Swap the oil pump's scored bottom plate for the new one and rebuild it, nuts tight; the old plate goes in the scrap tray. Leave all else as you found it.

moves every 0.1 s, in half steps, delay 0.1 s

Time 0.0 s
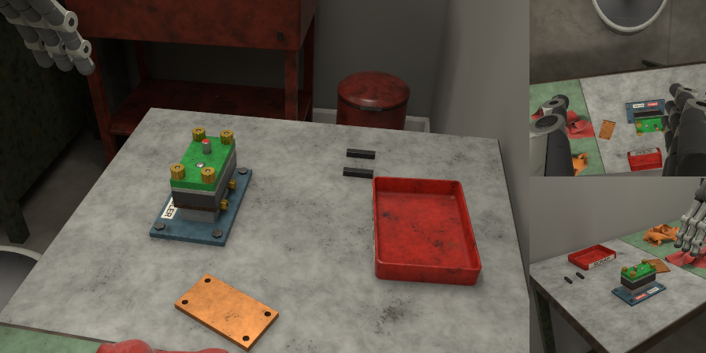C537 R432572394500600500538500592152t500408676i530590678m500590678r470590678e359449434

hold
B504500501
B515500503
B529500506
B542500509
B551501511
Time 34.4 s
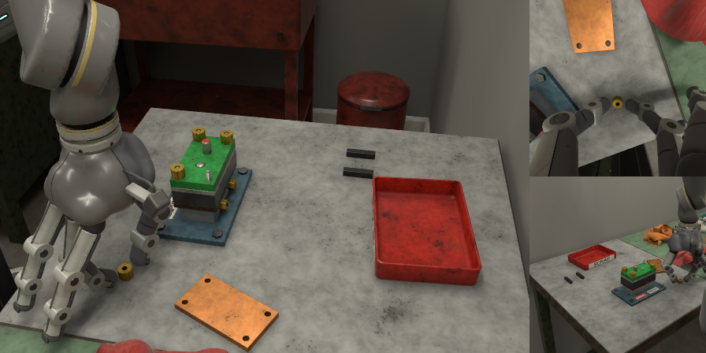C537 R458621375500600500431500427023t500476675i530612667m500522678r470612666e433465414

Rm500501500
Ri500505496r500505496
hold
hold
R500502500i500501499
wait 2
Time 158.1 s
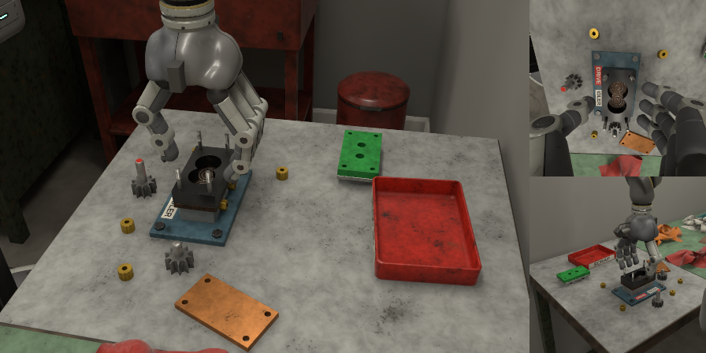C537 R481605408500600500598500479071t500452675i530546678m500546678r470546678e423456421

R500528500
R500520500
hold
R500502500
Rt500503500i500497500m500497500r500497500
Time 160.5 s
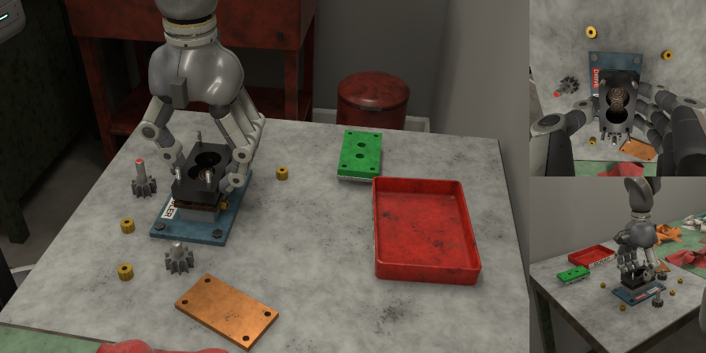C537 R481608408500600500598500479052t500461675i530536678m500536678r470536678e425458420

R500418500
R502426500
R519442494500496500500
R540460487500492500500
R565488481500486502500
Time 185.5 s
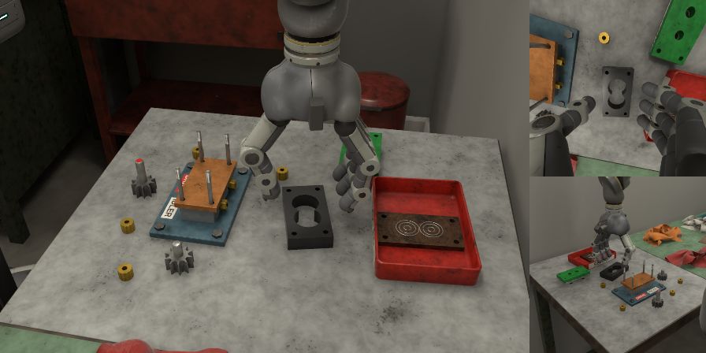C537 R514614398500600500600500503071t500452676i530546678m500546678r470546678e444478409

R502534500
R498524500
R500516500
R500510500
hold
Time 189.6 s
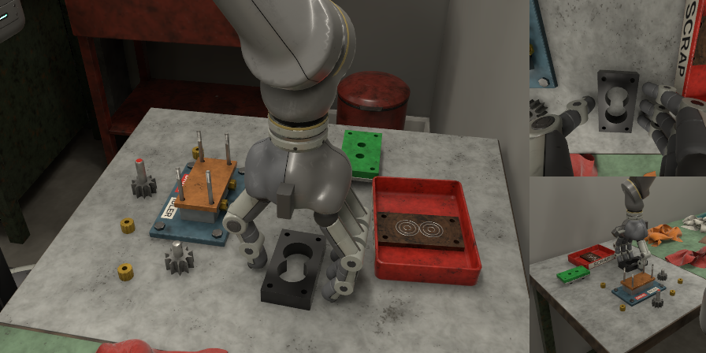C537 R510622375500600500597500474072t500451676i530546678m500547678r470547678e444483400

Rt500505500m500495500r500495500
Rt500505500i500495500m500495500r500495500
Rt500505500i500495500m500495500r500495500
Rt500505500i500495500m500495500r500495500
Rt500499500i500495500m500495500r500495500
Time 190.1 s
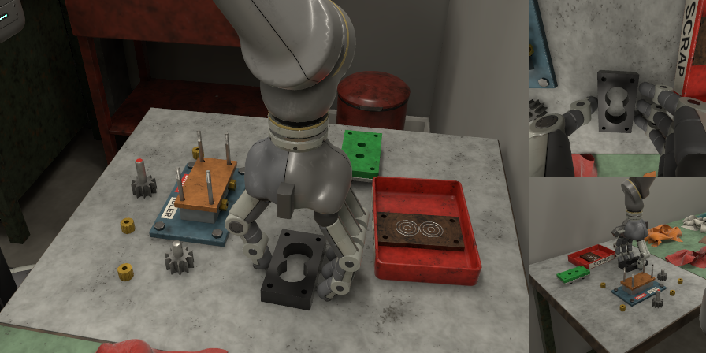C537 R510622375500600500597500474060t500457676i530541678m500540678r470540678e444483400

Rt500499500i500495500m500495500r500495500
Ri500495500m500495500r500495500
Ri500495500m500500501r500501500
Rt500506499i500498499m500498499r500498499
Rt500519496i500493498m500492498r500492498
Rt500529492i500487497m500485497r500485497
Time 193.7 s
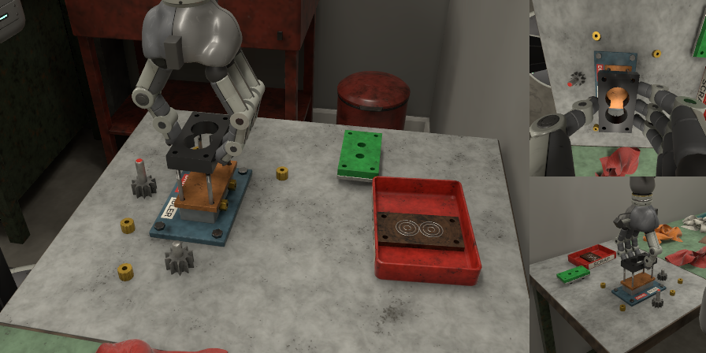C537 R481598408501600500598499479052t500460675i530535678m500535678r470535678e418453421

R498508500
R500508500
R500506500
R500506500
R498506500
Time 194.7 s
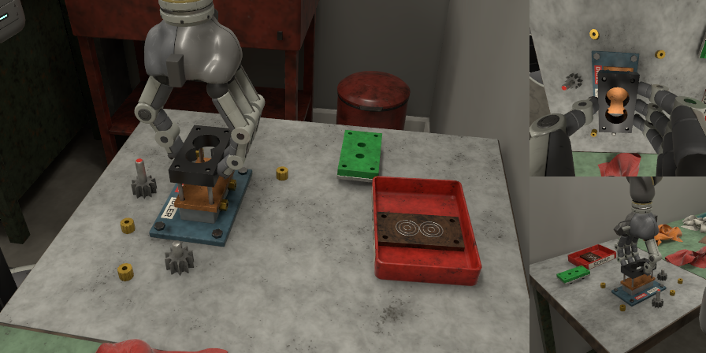C537 R481603408501600500598499479052t500460675i530535678m500535678r470535678e421455420

R498506500e505504493
R498508500e506506492
R500508498e507506496
R500508500e508506498
R500506500e508506498
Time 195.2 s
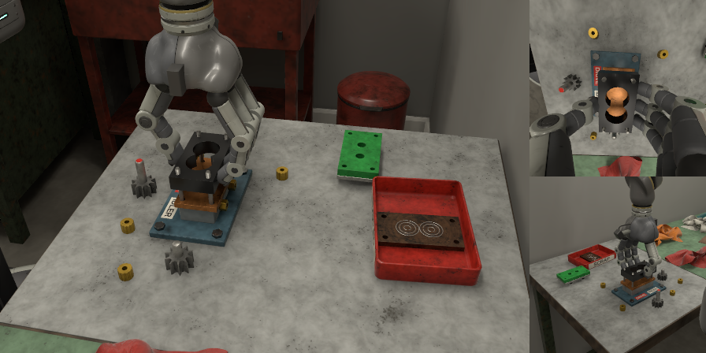C537 R481606408501600500598499479052t500460675i530535678m500535678r470535678e423457418

R498506500e507506496
R498508500e507506496
R498508500e506506499
R500506500e506506499
R500506500e506506499
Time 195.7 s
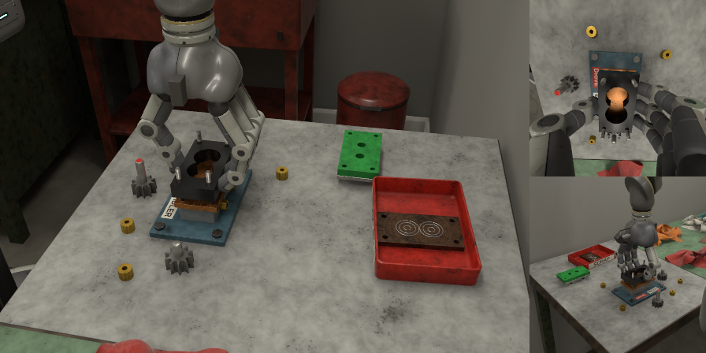C537 R481609408501600500598499479052t500460675i530535678m500535678r470535678e425458417

R500506500e508506498
R500506500e506506499
Re504504499
hold
R498498500
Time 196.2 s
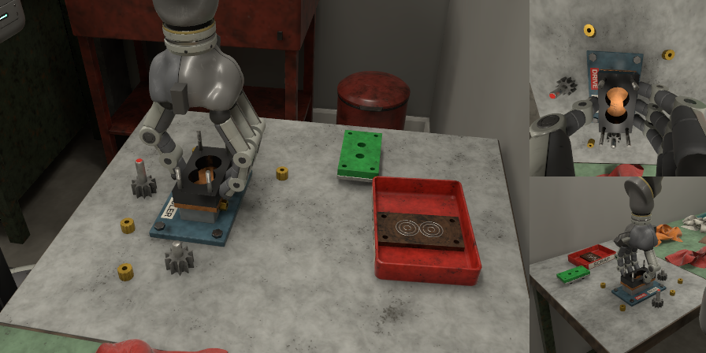C537 R481611408501600500598499479052t500460675i530535678m500535678r470535678e427459417

hold
R500500500t500521495i500488498m500487498r500487498
Rt500506499i500496499m500496499r500496499
Rt500499500i500501500m500501500r500501500
Rt500498500i500502500m500502500r500502500
Rt500497500i500503500m500503500r500503500
Rt500496500i500505500m500505500r500505500
Rt500492500i500508500m500509500r500509500
Rt500495500i500507500
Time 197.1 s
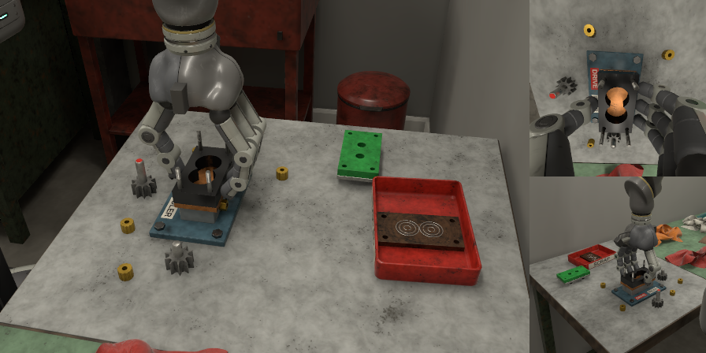C537 R481611408501600500598499479059t500456675i530539678m500539678r470539678e427459417

hold
hold
R498496500
R498482500
R500464500
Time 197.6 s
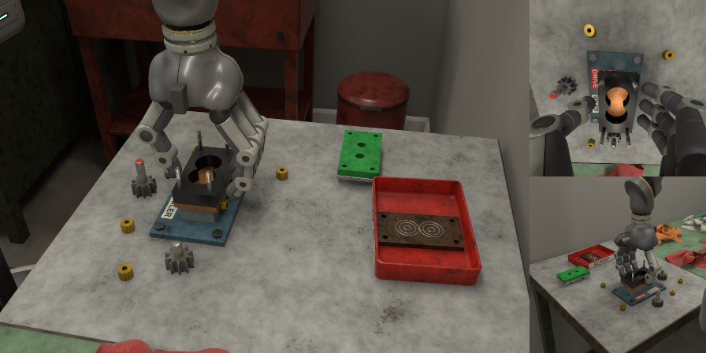C537 R481611408501600500598499479071t500452675i530546678m500546678r470546678e427459417

R500446500
R500438500500502502500
R500442500
R502454500
R500476500
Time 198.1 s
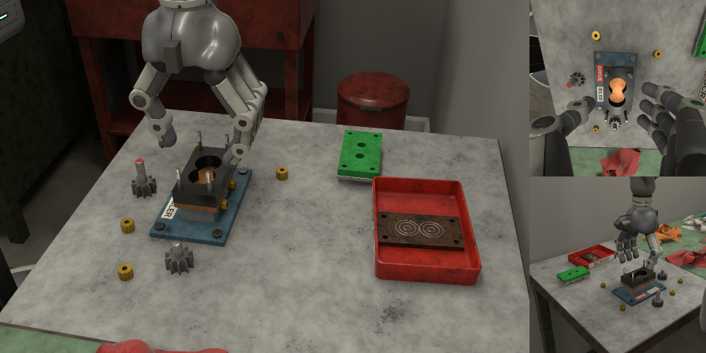C537 R481596408501600500598499478071t500452675i530546678m500546678r470546678e416452421

hold
hold
hold
Ri500502501r500501500
Rt500492503i500511501m500508502r500515502
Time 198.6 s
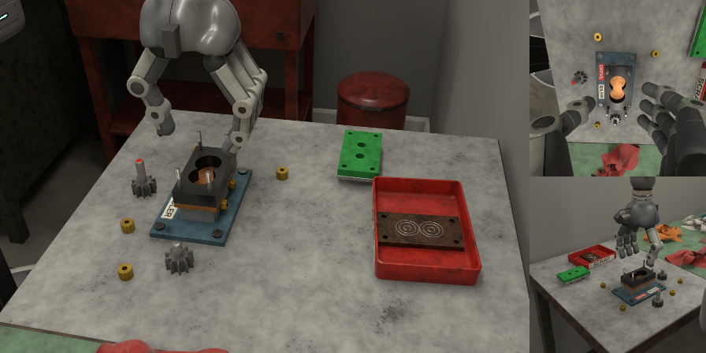C537 R481594408500600500598500478071t500452675i530546678m500546678r470546678e415452421

Rt500477505i500542499m500522504r500539500
Rt500464502i500564487m500535501r500558490
Rt500467499i500559481m500534498r500558479
Rt500480497i500530486m500522496r500535484
Rt500487496i500515489r500520486
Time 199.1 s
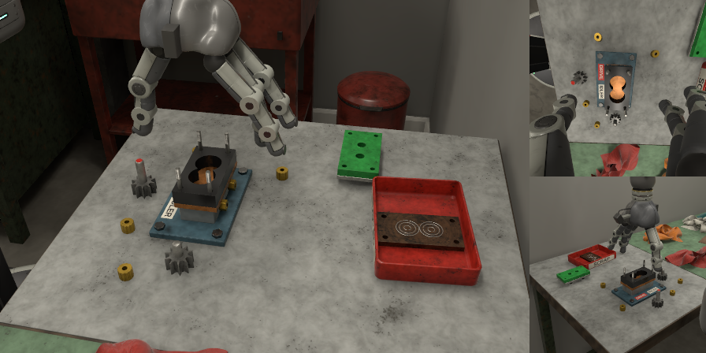C537 R481594408500600500598500478145t500416679i530614666m500585680r470611667e415452421

Rr500509493
Rt500495498i500506495
R498500500500492500500t500503499i500508493m500495500
R483498506500468500500t500512500m500488500
R468494511500440500500t500512500m500488500
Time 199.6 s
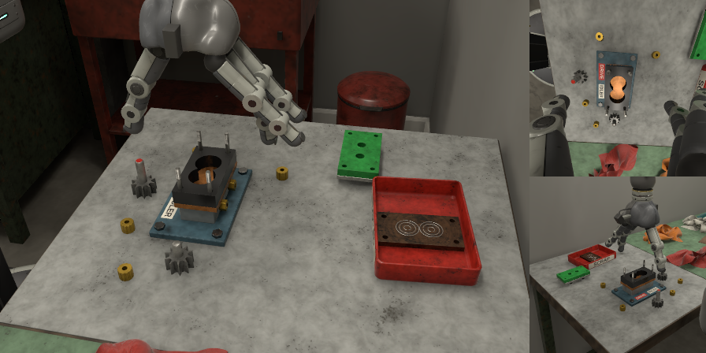C537 R480594408500600500599500484152t500411676i530620661m500586678r470625657e415452421

R454494516500418500500t500510500m500489500
R447498518500404500500t500507500m500489500
R443504519500396502500t500507500m500489500
R443510519500394502500t500506499m500489500
R445524519500398500500t500507499i500502498m500489500
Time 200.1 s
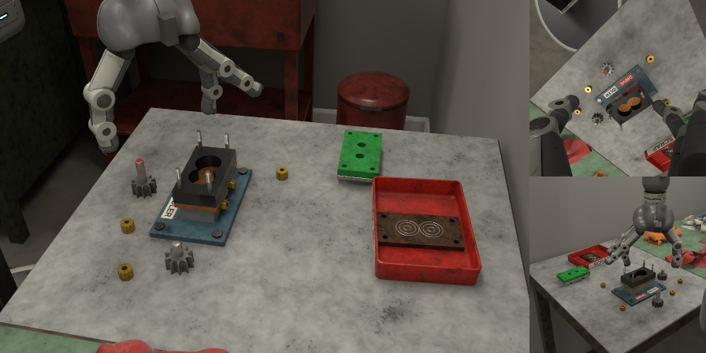C537 R466594413500600500575500566118t500426677i530623659m500567678r470625657e406448421

R449536518500404500500t500507499m500488500
R464540512500434502500t500508500m500488500
R483538506500468502500t500509500m500488500
R495526503500490500500t500509500m500488500
Rt500509500m500488500
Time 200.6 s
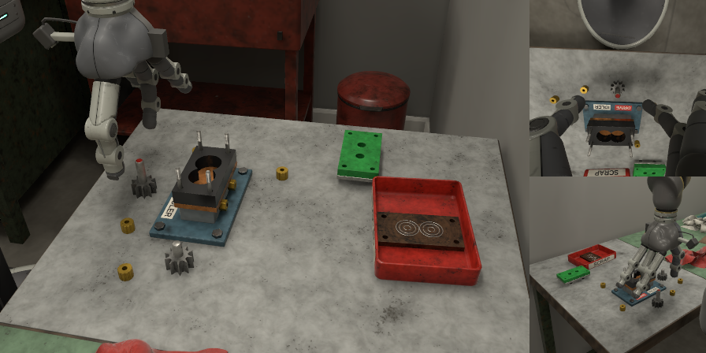C537 R457603417500600500522500598090t500436676i530622660m500549678r470625657e406449417

Rt500510500m500488500
Rt500510500m500488500
R502500498500500500500t500510500m500488500
Rt500511500m500487500
Rt500512500m500489500
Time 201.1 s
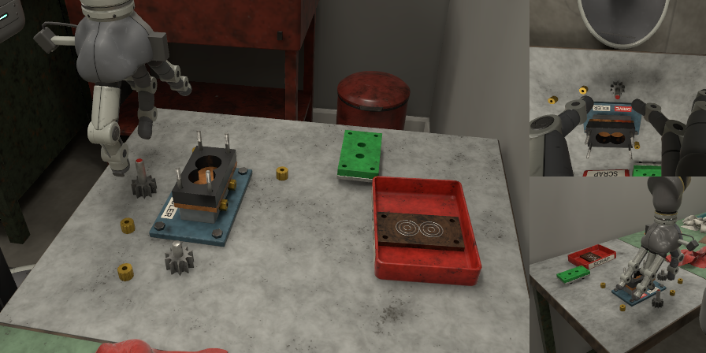C537 R457604416500600500522500598058t500450676i530622660m500531678r470625657e407449417

Rt500512500m500494500
Rt500512500m500496500
Rt500512500
Rt500513500
Rt500502499m500498499
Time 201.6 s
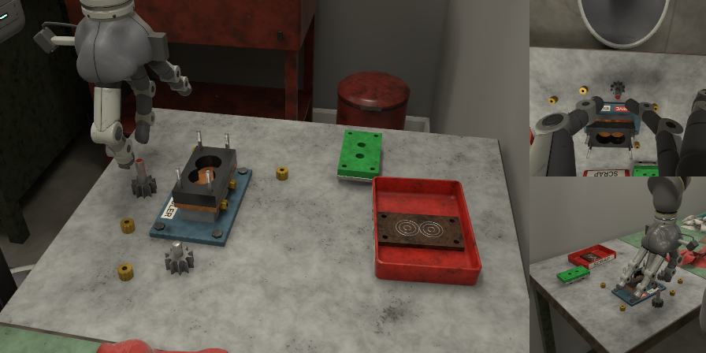C537 R457604416500600500522500598032t500467676i530622660m500522678r470625657e407449417

Rt500508497i500501499m500486495r500498502
R500506500t500503500i500503497m500499500r500499500
R500516500t500510498i500501499m500490496r500498502
R500522500t500500501i500504496m500507502r500501498
R500524500t500501500i500504497m500501500r500503497
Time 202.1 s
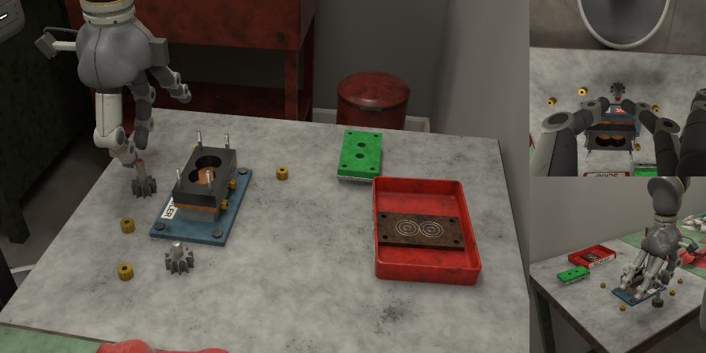C537 R457606416500600500522500598014t500476675i530620661m500513675r470621660e408450416

R498522500t500500502i500505496m500508503r500504496
R500520502t500501501
R500518500
R500518500
R500516500
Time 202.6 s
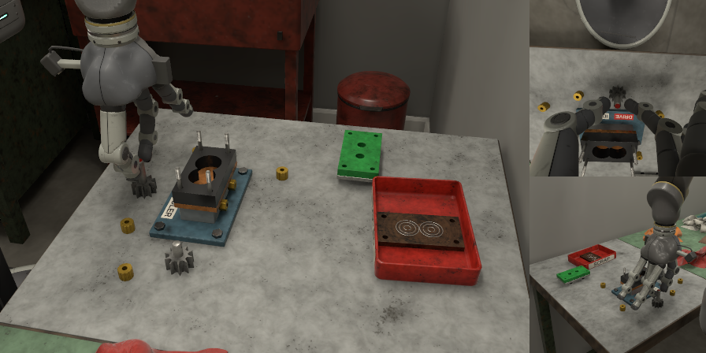C537 R457612416500600500522500598021t500476676i530623658m500521678r470621660e414453414

R500514500
R500512500
R500510500
R500506500
R500504500
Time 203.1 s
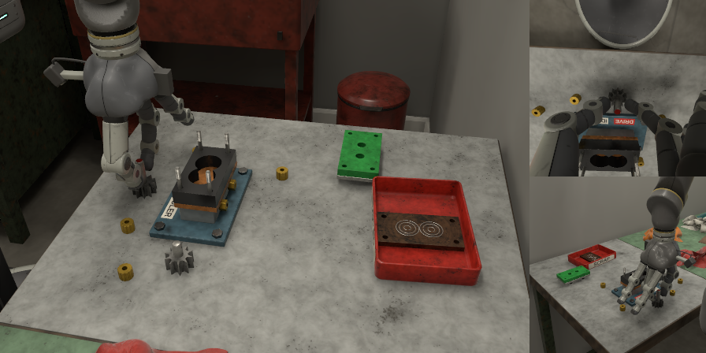C537 R457616416500600500522500598021t500476676i530623658m500521678r470621660e418455414

R500504500
hold
hold
Rt500504500m500495500r500504496
Rt500505500
Rt500505500m500494500
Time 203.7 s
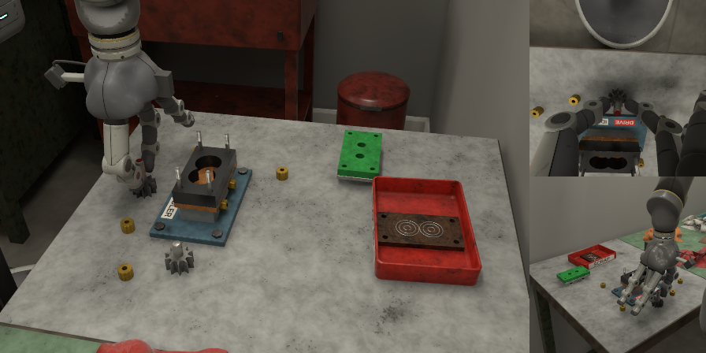C537 R457616416500600500522500598020t500477676i530623658m500520678r470621660e419456414

Rt500505500m500494500r500504496
Rt500505500m500494500
Rt500501500m500499500
Rt500504498i500500499m500493496r500504497
Rt500508496i500496503m500486493r500500499
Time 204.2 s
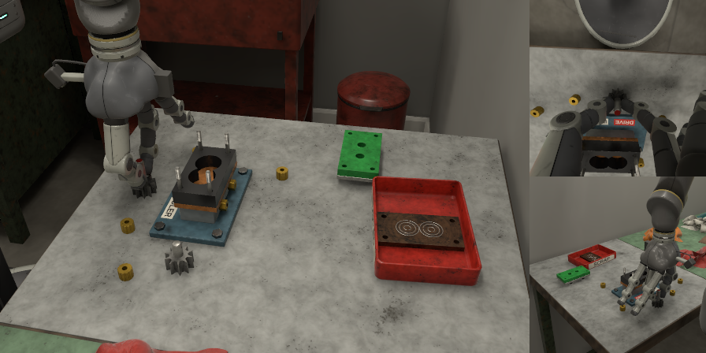C537 R457616416500600500522500598009t500482676i530623658m500515679r470620661e419456414

Rt500511495i500493506m500482492r500495504
Ri500493505r500492506
Ri500495504r500492506
Ri500495503r500492506
Ri500493504r500492505
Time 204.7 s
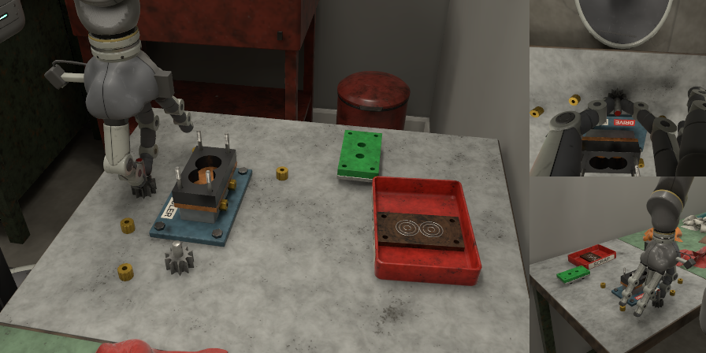C537 R457616416500600500522500598006t500483675i530611668m500513678r470612667e419456414

R500498500r500492505
R500490500i500493504r500493504
R500478500i500493504r500493504
R502460500500504500500
R506444499500510502500i500495502r500496502
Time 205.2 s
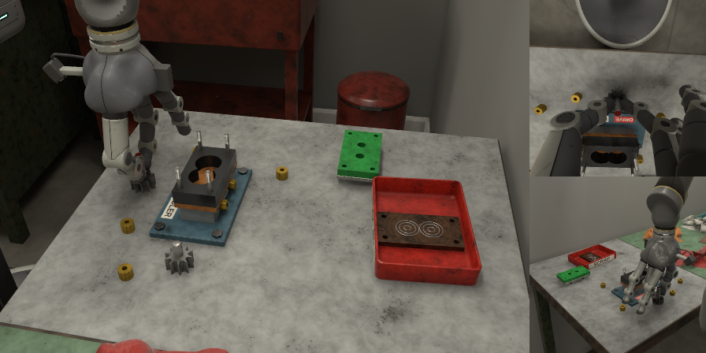C537 R457613416500600500522500597006t500483675i530601673m500513678r470602673e417454414

R514428497501526504500
R525418494501544504500i500497501r500497501
R541420493499568506500i500497501
R553428490498588509500r500497501
R559446489498598511500
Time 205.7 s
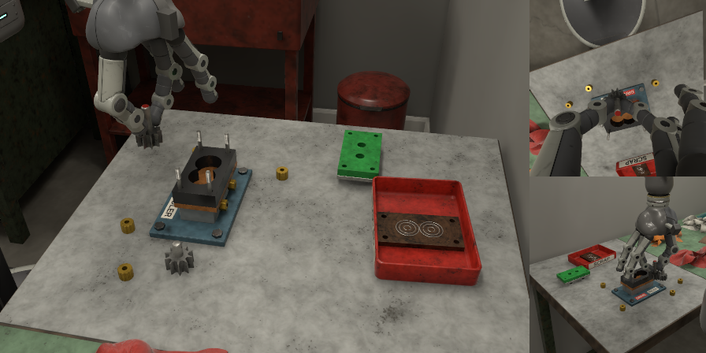C537 R466591415496600500569503572006t500483675i530595676m500513678r470596676e404447421

R561464488496600511500
R561482488494600512500
R559496489492598510500
R545514492492576508500
R528530496495550505500
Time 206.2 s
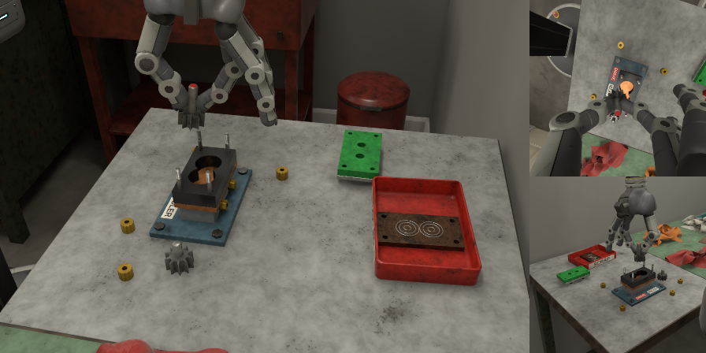C537 R480586412487599503599513496006t500483675i530595676m500513678r470595676e414451421

R514544497498526500500
R503550497e529520483
R498542500e521516485
R500530500e515512493
R500514500e507506496
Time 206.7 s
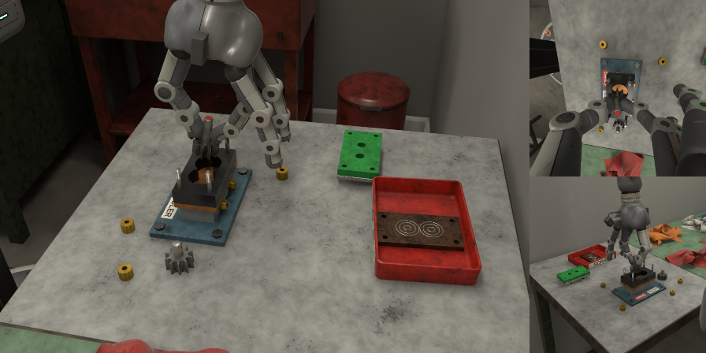C537 R483598412486599503597514479006t500483675i530595676m500513678r470595676e424457418

R500502500500500500500
hold
hold
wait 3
R500502500
R498506500498500500500
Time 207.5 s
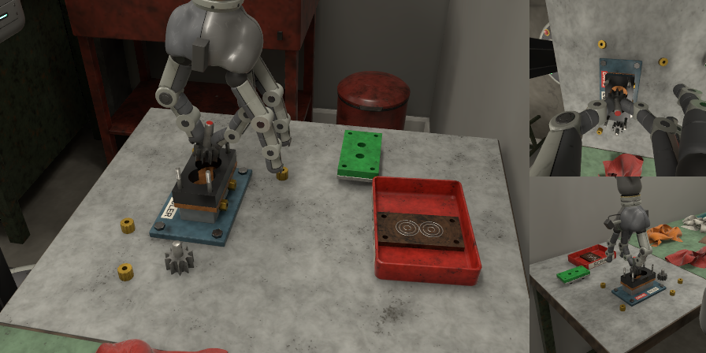C537 R483599412486599503597514479006t500483675i530595676m500513678r470595676e425458417

R498510500
R500508502
R502506500
R504502499
R506500499
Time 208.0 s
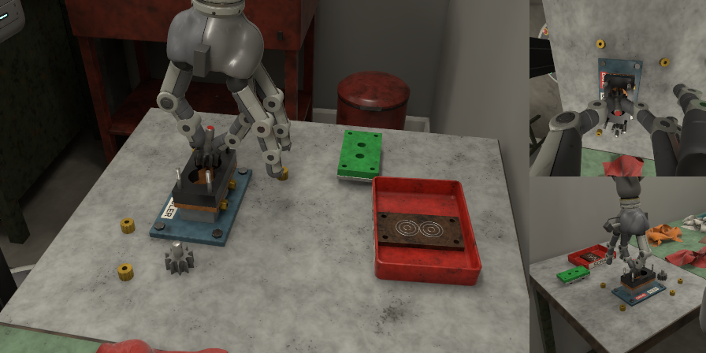C537 R483601412486599502597514479006t500483675i530595676m500513678r470595676e427459417

R502500500499500494500
R496502501497500486500
R492504502496500482500
R490504502496500482500
R492506502496500484500
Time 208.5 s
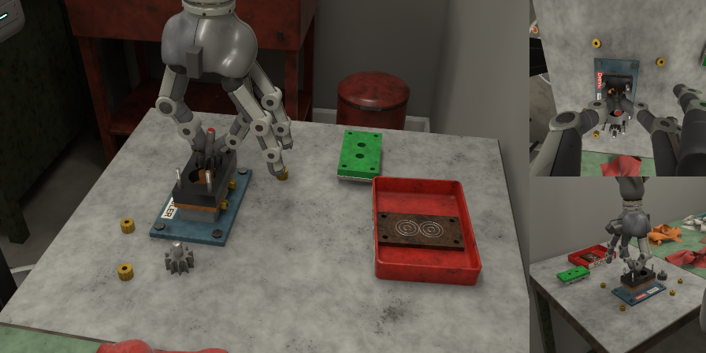C537 R483602412494600501598506479006t500483675i530595676m500513678r470595676e424457418

R492506502497500488500
R494508501
R498510500
R498512500
R500512500
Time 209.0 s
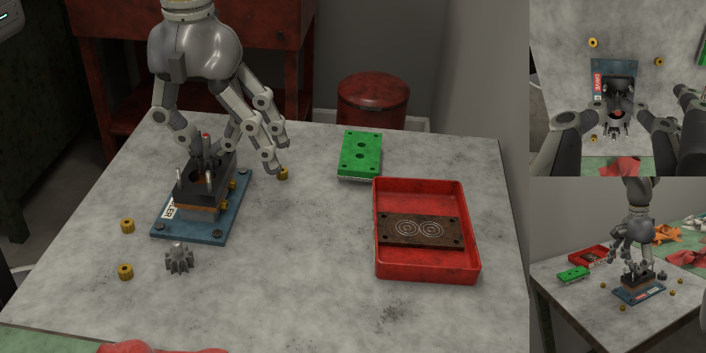C537 R482604412503600499598497479006t500483675i530595676m500513678r470595676e421455419

R500508500
hold
hold
R500502500t500506498m500490496
Rt500501500m500499500
Rt500498500m500501500
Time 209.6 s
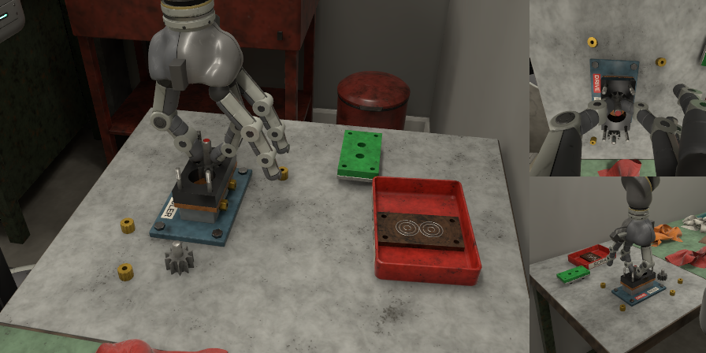C537 R482606412503600499598497479007t500484675i530595676m500513678r470595676e423456419

Rt500497500m500502500
Rt500495500m500503499
Rt500492500i500507497m500507499r500507497
Rt500491501i500516491m500506500r500516491
Rt500491501i500517490r500519489
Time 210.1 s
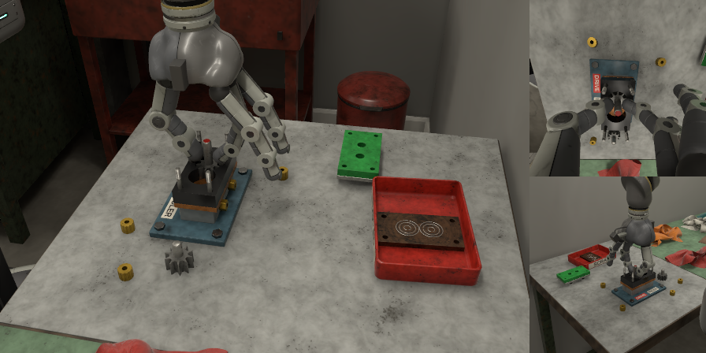C537 R482606412503600499598497479015t500480675i530596675m500518678r470597675e423456419

R498500500t500492502i500516490r500516489
Ri500512491r500514490
R500494500t500499501i500512491m500498500r500510492
R500480500t500504499i500505496m500493498r500503497
R500460500t500507498i500496503m500491497r500496503
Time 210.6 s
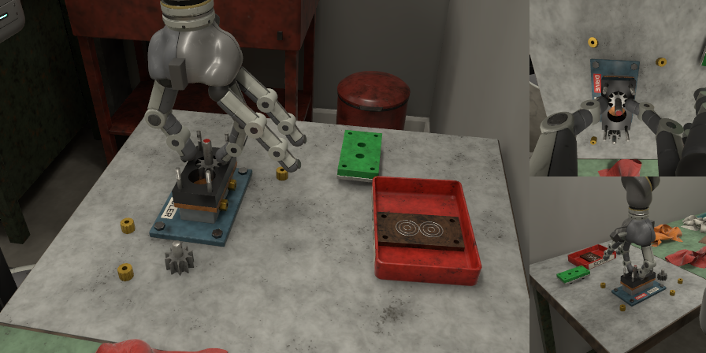C537 R481606412502600499598497479026t500472676i530620661m500522678r470622660e422456419

R498446500t500502500i500502498m500502501r500502498
R498444490t500501501
R495452470i500505496
R490470445500500502500m500502500
R482494420r500501499
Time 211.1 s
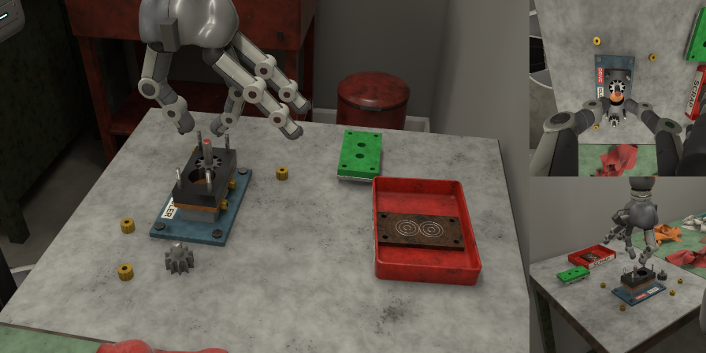C537 R481592409503600499598497479021t500476676i530624657m500521678r470624658e413451421

R478516404501500504500
R478536402
R481548414500500502500
R485554434
R490552457500502500500
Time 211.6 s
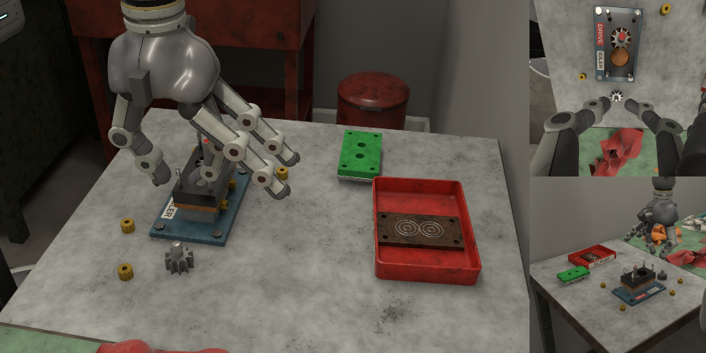C537 R476598385500600500598500479021t500476676i530625657m500521678r470624657e415454410

R495544479
R498530492
hold
R500502500
hold
